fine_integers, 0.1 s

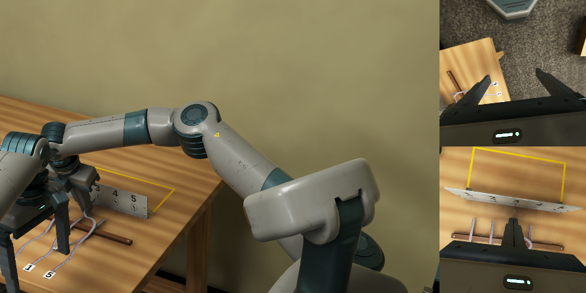R 780 -412 27, 3 -38 -93, -100 -8 0, 0. L 630 -95 123, 0 0 -100, 0 100 0, 128. Camera -53 525 879, 39 -79 -47, -88 -46 5
77971,-41195,2704,20996,-19287,4117,38,63003,-9539,12270,21,-31391,-31,12800

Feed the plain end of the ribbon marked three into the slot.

77974,-41197,2718,20997,-19289,4120,0,62988,-9554,12270,19,-31401,-16,12800
